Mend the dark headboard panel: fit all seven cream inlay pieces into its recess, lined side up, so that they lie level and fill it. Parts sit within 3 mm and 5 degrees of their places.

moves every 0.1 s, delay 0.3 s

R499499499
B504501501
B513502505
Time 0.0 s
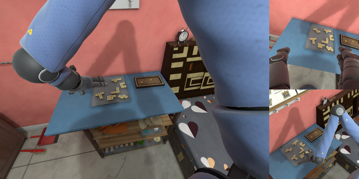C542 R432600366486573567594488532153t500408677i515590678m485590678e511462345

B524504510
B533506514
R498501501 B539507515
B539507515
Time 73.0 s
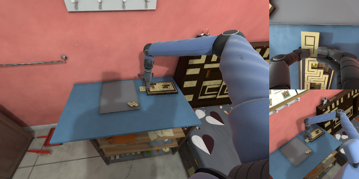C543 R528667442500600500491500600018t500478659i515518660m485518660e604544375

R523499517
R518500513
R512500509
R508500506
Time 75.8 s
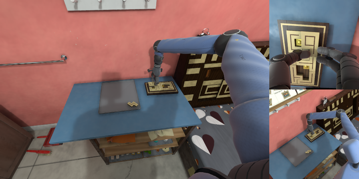C543 R548667457501600498492502600018t500478659i515518660m485518660e606544374

R499503498
R499502499
R500502499
R500501499
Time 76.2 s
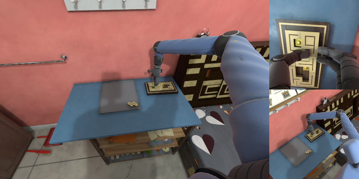C543 R548669457501600498492502600018t500478659i515518660m485518660e606545374

R500500499
R499499499
hold
hold
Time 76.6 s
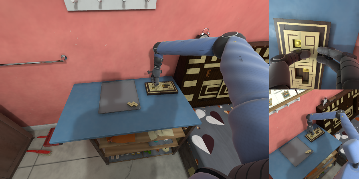C543 R548671457501600498492502600018t500478659i515518660m485518660e606546374

hold
Rt500503498i500498499m500498499
Rt500500499i500499500m500499500
Rt500498500i500502500m500502500
Rt500497500i500503500m500503500
Rt500494500i500506500m500507500
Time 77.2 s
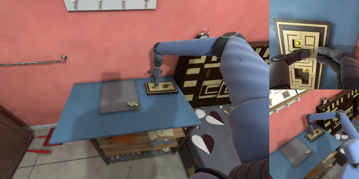C543 R548671457501600498492502600018t500478659i515518660m485518660e606547375

Rt500496500i500505500
Rt500498500i500504500
hold
Rt500501500
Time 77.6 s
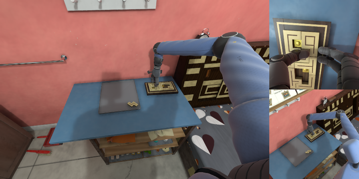C543 R548671457501600498492502600026t500474659i515522660m485522660e606547375

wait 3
R499493499
R499486498
R497479495502497500500
R493477491505492500500
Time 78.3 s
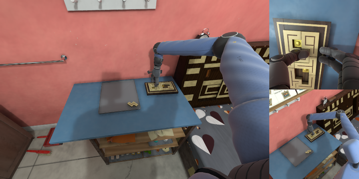C543 R548671457501600498492502600029t500474659i515525660m485525661e606547375

R484479482510483500500e520485490
R475483473515473499500e527486486
R468491464519465496500e527488485
R463497459522459494500e523494487
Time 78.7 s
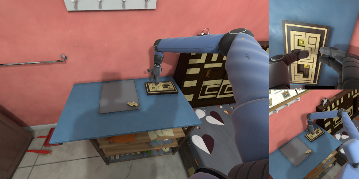C543 R546663455500600504483497599029t500474659i515525660m485525661e610543372

R458499456521456492500e515495491
R457500454519454489500e504495497
R455500453515454486500
R456500454511455484500
